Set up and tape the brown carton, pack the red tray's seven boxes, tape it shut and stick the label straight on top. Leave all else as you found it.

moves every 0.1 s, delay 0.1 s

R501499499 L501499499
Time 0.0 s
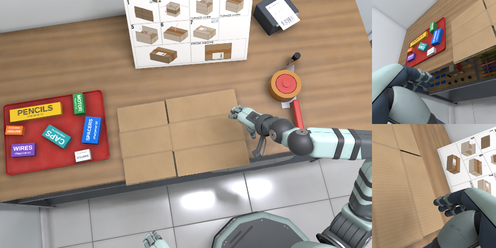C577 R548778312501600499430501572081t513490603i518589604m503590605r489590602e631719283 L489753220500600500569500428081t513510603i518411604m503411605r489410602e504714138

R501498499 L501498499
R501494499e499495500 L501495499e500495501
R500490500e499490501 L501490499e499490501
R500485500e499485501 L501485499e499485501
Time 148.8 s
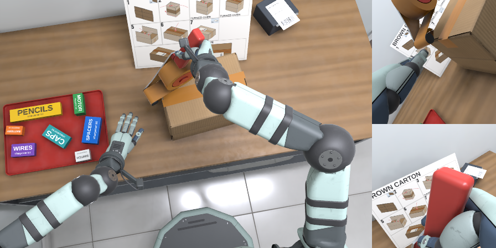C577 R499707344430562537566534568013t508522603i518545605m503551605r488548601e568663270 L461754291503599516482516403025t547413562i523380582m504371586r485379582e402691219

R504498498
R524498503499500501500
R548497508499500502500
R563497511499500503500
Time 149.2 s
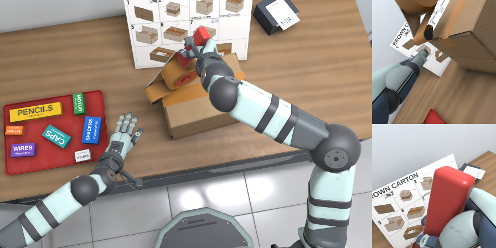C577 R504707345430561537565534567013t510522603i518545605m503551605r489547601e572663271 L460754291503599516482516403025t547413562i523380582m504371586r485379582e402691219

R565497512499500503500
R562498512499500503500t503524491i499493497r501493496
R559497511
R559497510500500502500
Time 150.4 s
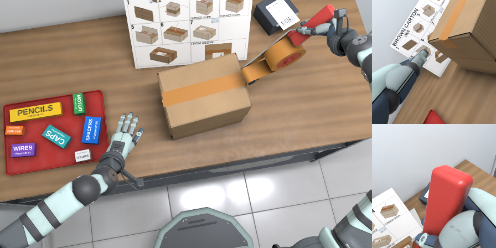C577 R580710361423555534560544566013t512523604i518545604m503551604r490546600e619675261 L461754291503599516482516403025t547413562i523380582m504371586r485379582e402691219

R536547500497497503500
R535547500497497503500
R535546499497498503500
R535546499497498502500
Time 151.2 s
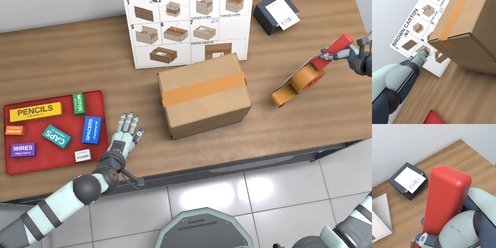C577 R607747360419556517548547574013t512522604i518545604m503551604r490546600e628694262 L461754291503599516482516403025t547413562i523380582m504371586r485379582e402691219

R492487479512474486500
R492487480512474486500
R493489481511473486500
R494493483510472489500
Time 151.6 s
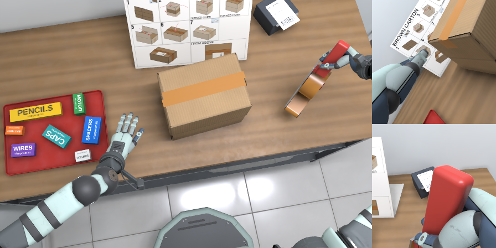C577 R604743352429570499522524595012t513522604i518545604m503550604r490545599e631691258 L461754291503599516482516403025t547413562i523380582m504371586r485379582e402691219

R496496485509470491500
R496496486509469492500
R496496486509469493500t500524491i499493498
R496497486508470493500
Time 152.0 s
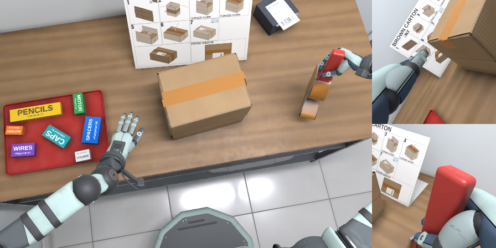C577 R603742346442579482486511598012t515523604i518545604m503550604r490543599e629688259 L461754291503599516482516403025t547413562i523380582m504371586r485379582e402691219

R496497486508470492500
R496497485509469492500t499524491i499491497
R496498485509470492500
R496501488509473491500
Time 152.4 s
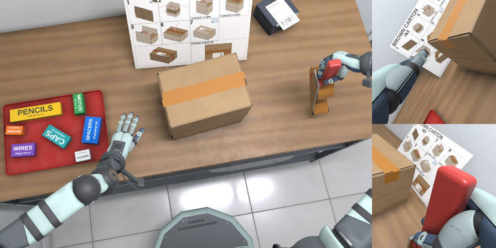C577 R603742339464588470439503579012t515522604i518545605m503550604r490543598e624686263 L461754291503599516482516403025t547413562i523380582m504371586r485379582e402691219

R496504490511475489500t498525490i499491496
R496507491512476488500
R496507492513477487500
R496508492513477487500
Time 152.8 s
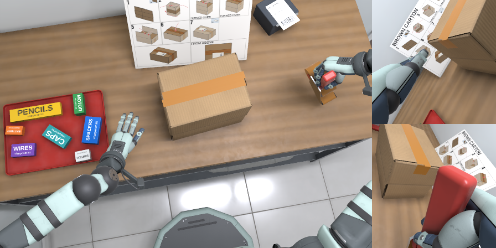C577 R602745336490596476415504552012t515522604i518545605m503550604r490543598e619682265 L461754291503599516482516403025t547413562i523380582m504371586r485378582e402691219

R496508492513477487500
R496508491513477487500t497525490i499493497
R496507491513477488500e490485498
R497508490513477488500
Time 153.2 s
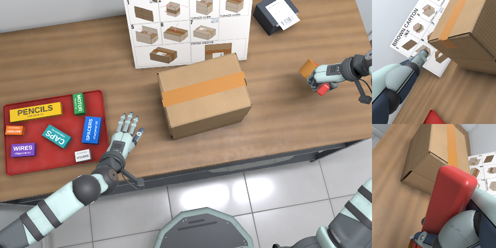C577 R602750333513599494403514521012t515523604i518545604m503550604r490543598e615674265 L461754291503599516482516403025t547413562i523380582m504371586r485379582e402691219

R497510491514477488500
R498521493519480490500t496524490
R499534494524484494500
R500542494526486497500
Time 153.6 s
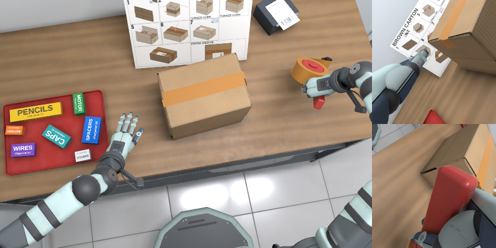C577 R601758332525594524404527495012t515523604i517545604m503550604r490543598e612668263 L461754291503599516482516403025t547413562i523380582m504371586r485379582e402691219

R501543495528486498500
R501544496528486498500
R500544496528486497500t495524490r501497499e523536502
R499544496528486497500
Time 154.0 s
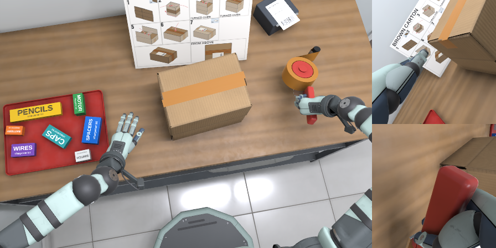C577 R602775331520579557406532488012t515523604i517545604m503550604r490543598e619675261 L461754291503599516482516403025t547413562i523380582m504371586r485378582e402691219

R500544497527487498500
R502542498519494501500e507550513
R502539498509501505500
R499528499503503505500
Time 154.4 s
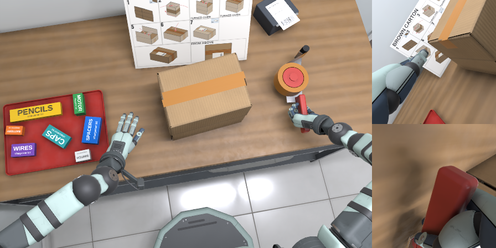C577 R601793331510555583409540484012t514522604i517545604m503550604r491544599e626694264 L461754291503599516482516403025t547413562i523380582m504371586r485379582e402691219

R499517498
R499506498
R500501498t494524490r500496498
R499498499
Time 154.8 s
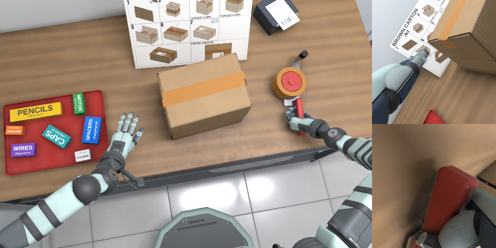C577 R602803331510555583408536487012t514522604i517545604m503550604r491544599e625703267 L461754291503599516482516403025t547413562i523380582m504371586r485379582e402691219

R499498499502500501500
hold
hold
R499498498502500500500
hold
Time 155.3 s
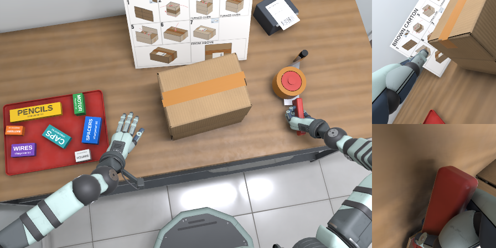C577 R601803331510554584407536488012t513522604i517545604m503550604r490544599e625704267 L461754291503599516482516403025t547413562i523380582m504371586r485378582e402691219

R499499498501500500500t496514496i500496499m501493497r500498499
R500499499t500501500i500499500m500499500r500499500
Rt500499500i500501500m500501500r500501500
hold
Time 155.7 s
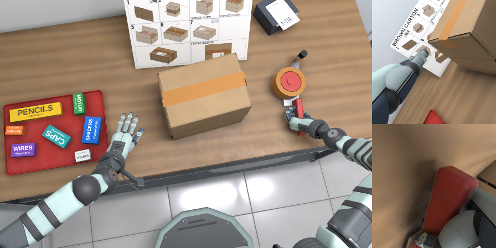C577 R601803331510554584407536488013t514522604i518546605m504550605r490544599e625704267 L461754291503599516482516403025t547413562i523380582m504371586r485378582e402691219

Rt499500500i499499499m500501500r500502500
Rm500501500r500502500
Rt499497500i499501499m500504500r500504500
Rt499494500i499509499m500509500r500512502
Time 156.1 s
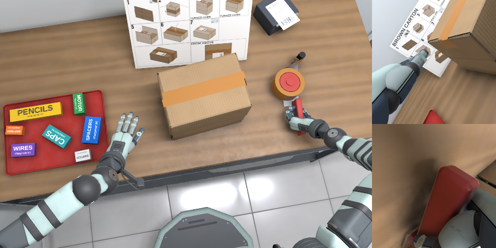C577 R601803331510554584407536488019t514519604i518551606m503552605r490546599e625704267 L461754291503599516482516403025t547413562i523380582m504371586r485379582e402691219

Rt499490500i499515499m500511501r500516503
Rt499487499i499518498m500512500r500514502
Rt499494500i500511500r500511501
Rt500499500i501504501m500505500r500507500
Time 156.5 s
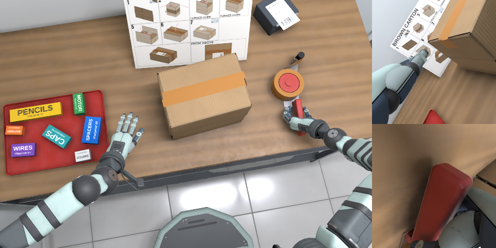C577 R601803331510553584407536488041t513510604i517565605m503563605r490561602e625704267 L461754291503599516482516403025t547413562i523380582m504371586r485379582e402691219

R500491499t500503500i501499501
R499475498t500503500e496476500
R499462498r500501500e496466497
R499457499
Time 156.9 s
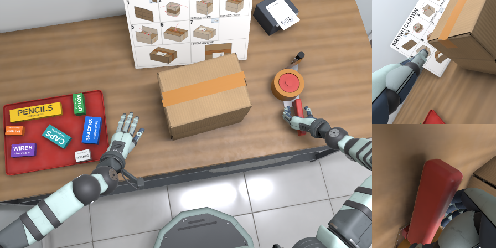C577 R601798331510553584407536488046t512509604i518568605m503568605r490568602e625700266 L461754291503599516482516403025t547413562i523380582m504371586r485378582e402691219

R500465498
R500481499
hold
hold
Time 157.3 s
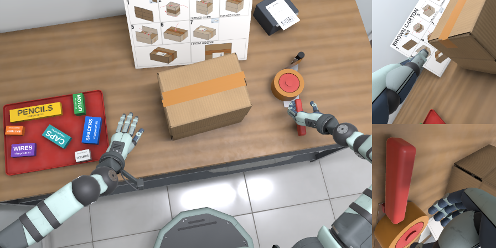C577 R601784331510553584407536488045t512510604i518568605m503568605r490568602e625687263 L461754291503599516482516403025t547413562i523380582m504371586r485379582e402691219

R500500499
hold
hold
R498499499
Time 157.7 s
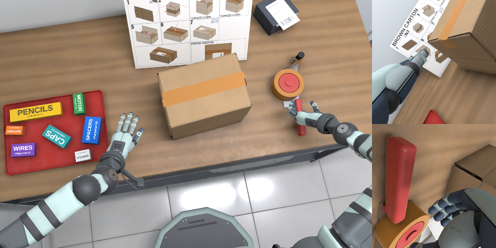C577 R601785331510553584407536488045t512510604i518568605m503568605r490568602e625687263 L461754291503599516482516403025t547413562i523380582m504371586r485378582e402691219

hold
hold
R499499499
hold
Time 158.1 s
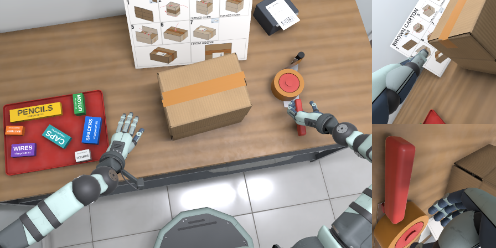C577 R601785331510553584407536488045t512510604i518568605m503568605r490568602e625688263 L461754291503599516482516403025t547413562i523380582m504371586r485378582e402691219

hold
Rt508504501i500506500m500502500
Rt532522497i501517498m500514502r499507501
Rt545540484i503536489m500537497r498522499
Rt536555469i504543479m500552485r497536492
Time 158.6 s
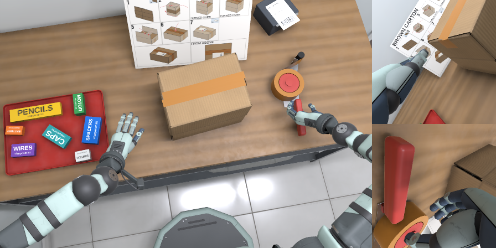C577 R601785331510553584407536488045t533520605i518580604m503577607r489572603e624687263 L461754291503599516482516403025t547413562i523380582m504371586r485378582e402691219

Rt506558461i503530483m501543480r497540484
Rt491542470
Rt487522484i501507493m500508492r499515490
Rt493507496m500504496r499507493
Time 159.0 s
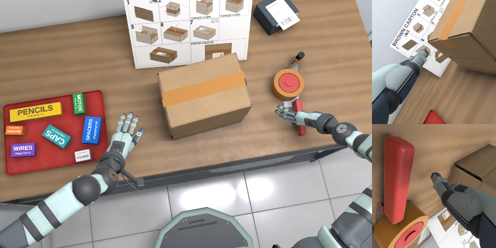C577 R601785331510553584407536488025t553583564i522616586m504626589r486615588e624687263 L461754291503599516482516403025t547413562i523380582m504371586r485379582e402691219

R499498500499500501500t495502501r499505494
R494490504494507507500t497501501
R487481509488516514500t498501500r500502498
R482475511484521518500t499501499
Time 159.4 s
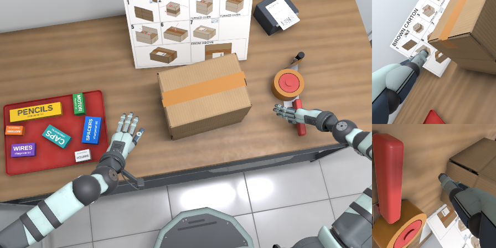C577 R599782333512559580404528493025t547587563i522620582m504629586r485621582e624686263 L461754291503599516482516403025t547413562i523380582m504371586r485378582e402691219

R481474512483521519500
R482474513483521519500
R484475513483522519500
R484475513483522519500t501500500
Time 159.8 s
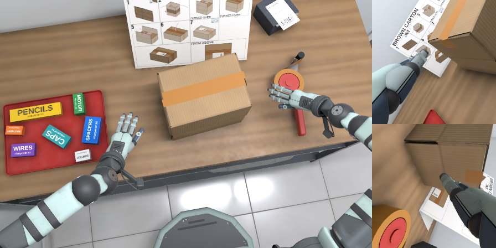C577 R591772338515580558402503521024t547587562i522620582m504629586r485621582e622680262 L461754291503599516482516403025t547413562i523380582m504371586r485378582e402691219

R484475513483522520500
R484475513483522520500
R484476513483522519500e497500503
R484476513483522519500t499500500
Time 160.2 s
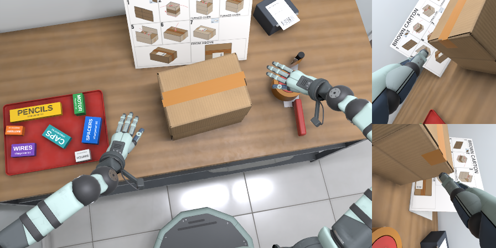C577 R584763343504595532416486553025t548587562i522620582m504629586r485621582e620677262 L461754291503599516482516403025t547413562i523380582m504371586r485378582e402691219

R485477511483522520500
R482485501485518523500t499500500
R478496488487513527500
R477503480489511530500t498501500
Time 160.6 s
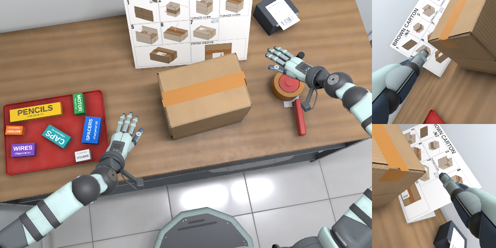C577 R576756345480597510441479578025t548587562i522620582m504629586r485621582e620678263 L461754291503599516482516403025t547413562i523380582m504371586r485378582e402691219

R477504478489511531500
R476504478489510531500t500501500
R474505479490510530500t501499500
R474505479490510530500t501500500
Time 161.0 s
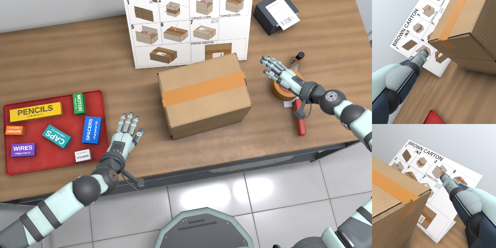C577 R564757336439580502466472590024t547588562i522620582m504629586r485621582e629689259 L461754291503599516482516403025t547413562i523380582m504371586r485379582e402691219

R475505479489510530500t497501500 L500500500500500499500
R483506484491508524500t494502500 L506504503502497490500
R492508492494506517500t498501500 L513509508504492478500
R496509497496505513500t503499500 L516511511506489471500
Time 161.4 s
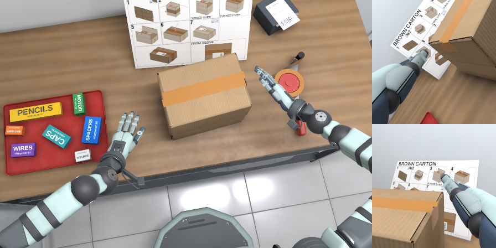C577 R555759329414551502489477597023t543589562i522620582m504629586r485621582e633701258 L464755292512598518487520403025t547413562i523380582m504371586r485378582e402692218

R497509498496504511500t503499500 L516512512506489470500
R497509498496504511500 L517513512506489470500
R497509498496504511500t501499500 L518513512506489470500
R498509498496504512500 L519513511506489470500
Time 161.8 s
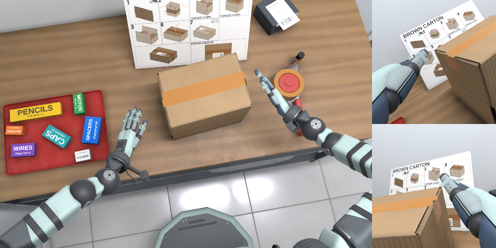C577 R553763329407536506499483598024t546588562i522620582m504629586r485621582e632707260 L472760298549582530514527405025t547413562i523380582m504371586r485378582e399704216

R498509498496504512500 L519513511506489469500e507537515
R497509498497504511500 L520513512507489469500e512543520
R496509498497504511500 L520514512507489470500
R497510498496504512500t499501500 L521513511506489470500
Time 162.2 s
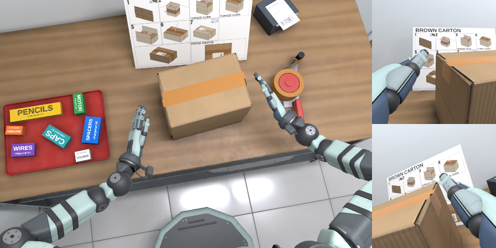C577 R552766328403521510508489599025t547587562i522620582m504629586r485621582e629714263 L481765304573551546540522411025t547413562i523380582m504371586r485378582e402719222

R497509497496504512500 L522513511506489470500
R497509497496504511500 L522513511506489469500
R497508498496504511500 L522512511506489470500
R498506498497503508500t500499500 L515508507505492480500
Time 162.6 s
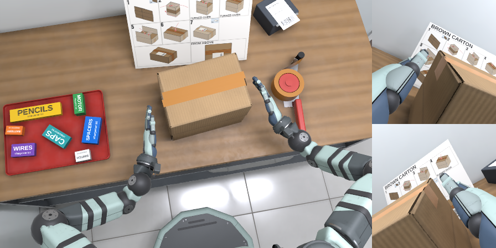C577 R551770328401506514514496599024t547588562i522620582m504629586r485621582e626722265 L489769310579517559558508419025t547413562i523380582m504371586r485378582e414739232

Rt501500500 L506502502502496492500
Rt501500500
hold
Rt499500500
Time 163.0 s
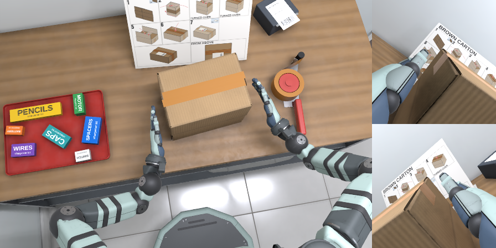C577 R550771328401500517517500599025t548587562i522620582m504629586r485621582e624725266 L493771312576501565565500424025t547413562i523380582m504371586r485378582e422748235

hold
hold
R500499500 L499500500
hold
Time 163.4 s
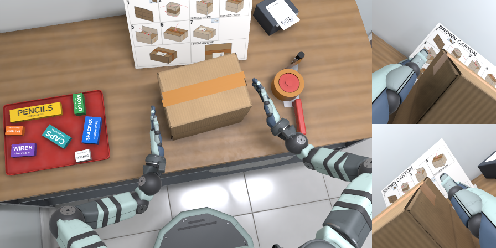C577 R550771328401500517517500599024t546587562i522620582m504629586r485621582e624725266 L493771312576501565565500424025t547413562i523380582m504371586r485378582e422748235

hold
R489499497 L513499503
R481499495500499500500 L525499507e520512510
R482500496 L524499506e519511508
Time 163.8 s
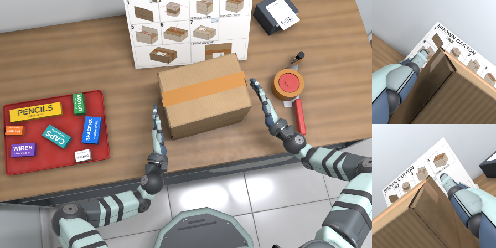C577 R547771327401500516516500599025t546587562i522620582m504629586r485621582e623725266 L496771313576500565565500424025t547413562i523380582m504371586r485378582e423748236

R488500496 L514500503e512506506
R490499496 L509499501e509503505
R491499496 L507499500e508503504
L506499500t499500500e506502503
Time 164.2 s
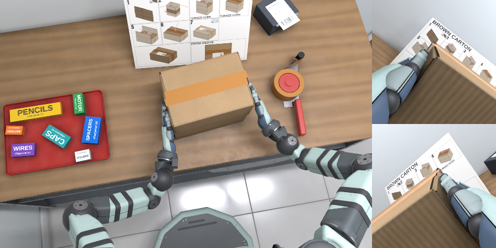C577 R543771327401500517517500599026t546587562i522622580m504630584r485622581e621726268 L502771315576501565565500424025t547413562i523379581m504371585r485378582e429751239

R495499497t502500500 Le504501503
Rt502499501m500497504r500499502 L504499499500501500500t499500501
Rt501499501i500497503 Lt501501501
R495498497t499499501i500497504m500496504r500497503 L503498499
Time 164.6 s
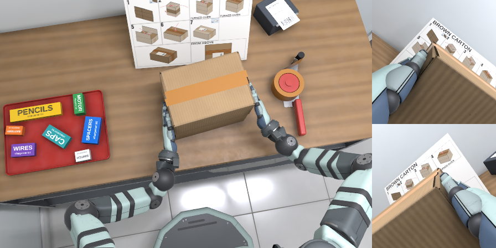C577 R542771327402500518518500598027t547588562i522622579m504631583r485624579e621726268 L502771315575500566566499425025t546412562i523379581m504370585r485378582e430752239

R495492497t499499502i500496504m500496505r500498502 L503492499t499500501
R495484497499498500500t499500502m500495505r500498503 L503484500499501500500t501501501
R495475498491498498500t500500501i501496504r500497504 L503476501491501497500i500502502
R494470499482498495500e521459487 L504470502482501495500t500500501m500501500e479463510
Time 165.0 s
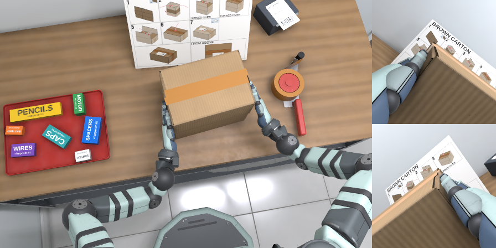C577 R542767327402501518518502598026t546587563i522621580m503630584r485623580e622724268 L502767316575501566566497425025t546412562i522379581m504370585r485378581e429751240

R493469499479497494500i501497504m501495505 L503469502478501494500t501501501e476450512
R493476498481497495500i501496505 L502476502481501495500t499500501e480452509
R493483499484497496500t501499501i501496505m501495505r501496504 L502483503485501497500t500501502m500502501r500501501e486462505
R493486500486497496500i501495506m501495506r501496505 L502487504486502497500m500501501e492470504
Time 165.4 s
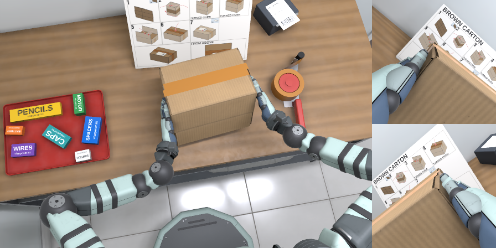C577 R542757328402513517520528594026t546588562i522622580m503630583r485623580e630709262 L502757317576512564564470429025t546412562i522379581m504371585r485378581e420734243

R493486500487497497500m501494507 L502488504486502497500e497475506
R493486500486497497500 L501487503486501497500t501501501m500501502r500501501e503474511
R492487501482497496500r500497504 L500488505482501496500e509469516
R491487504478497495500m501494507r500496504 L500490509478501494500e513467518
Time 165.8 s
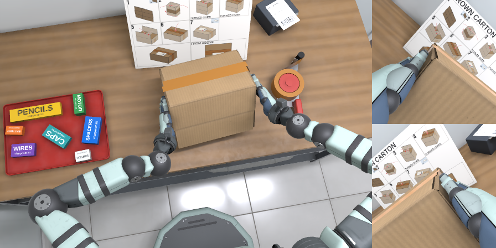C577 R542753330403522513522546586026t547587563i523621580m504630584r485623581e631700260 L502752318578520560561454436025t546413563i522380581m503371585r485378582e417722245

R490490508475497494500 L499492511474500493500e515470518
R490496511470497493500m500493508r500496504 L498498513469500492500e517478518
R489502514467498492500r500496504 L498505516466501491500
R489510517466498492500r500496504 L498513518465501490500m500501502
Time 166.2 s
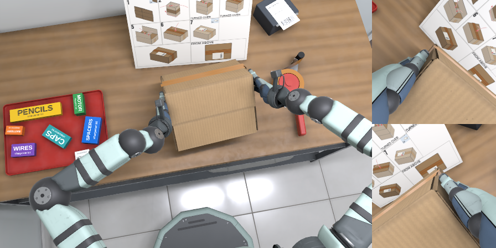C577 R541752335406535501528574562026t547587563i523621581m504629585r485622582e622689266 L500751324580534549555426461025t547413563i522380582m503372586r485378582e422711251

R489517517467498493500t500500499 L498520517467501490500t501500500
R490522514470499494500 L500524514471501491500m500501501r500501502e536495522
R490524512474499495500i500496504 L501525512474501492500m500500501e542492523
R491521509480499497500e444526521 L501522510480501494500e545493520
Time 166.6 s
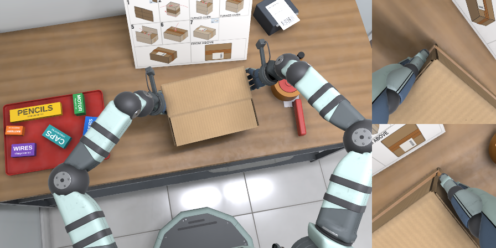C577 R539761342411543483539589524025t547587562i523621581m504629585r485621582e599687279 L498761331586542531544410500025t547413563i522380582m504371586r485378581e434707259

R492517503489499499500e466521512 L502517505r500503503
R499511499i500496504 L499512498498501499500r500504504
R513505500t500501500 L487506491
R522501502504500503500 L479503489504500500500t499500500r500501500
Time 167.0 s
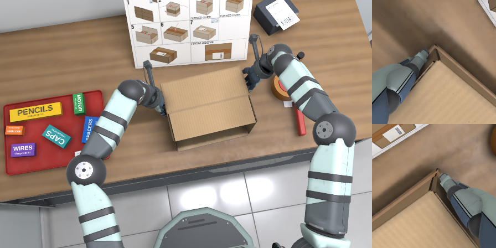C577 R539769344413543476541590512023t547587562i523618583m504627588r485619584e585694285 L496768333587543524541410511025t548413563i522380582m504371586r485379583e444707263

R518500498514500505500i500501499m500500499r500502498 L483502489514500503500i500499499
R509500492522500507500i500503497m500504495r500503497 L494502488522500506500m500500499r500497497
R506499488528500508500i500503496m500505495 L500500487528500508500
R507500488532500508500m500504496 L501500486532500509500
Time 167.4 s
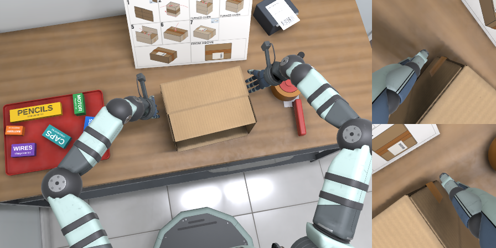C577 R544769344410541483536589528021t547587562i523618584m504625589r485620584e598692281 L491769329585541532545411495025t547413563i522380582m504372586r485379582e429709256

R507500488534500509500i500501499r500501499 L500500486534500509500
R506501489534500510500 L500502486534501509500
R504506488530501509500 L502506487530501508500e484528480
R502511487526501507500 L505511488526500507500e491538482
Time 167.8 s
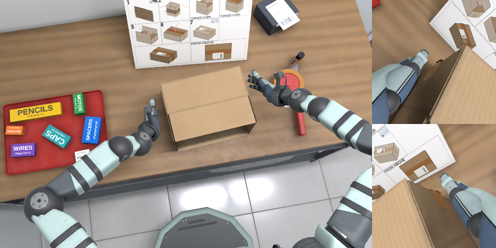C577 R547769339405530503523566572024t547587562i523620581m504629586r485622582e618696271 L491769324580530551557434451025t547413563i522380581m504371585r485378582e417716246

R500513487523501506500 L506514489524500506500e497543483
R500513487522500507500 L506515488523500506500e503546484
R499513487522500507500 L506515488522500506500e510547486
R500513488522500506500 L506514489522500506500e517547488
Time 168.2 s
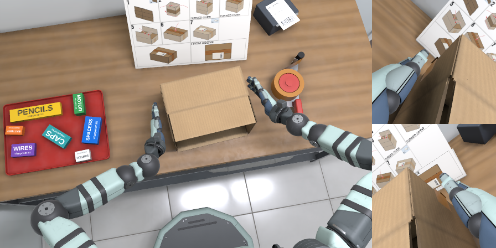C577 R548775334402519512518540590024t547587562i523620582m504629586r485622582e624708268 L494774319578519560562459433025t547413563i522380581m504371585r485378582e415733238

R500515487525500507500 L507516488526500507500e525546492
R499519484530500509500 L509520486531500508500e535546497
R496517484524500507500 L511517489526500507500
R490510489512500504500 L513510496514500504500
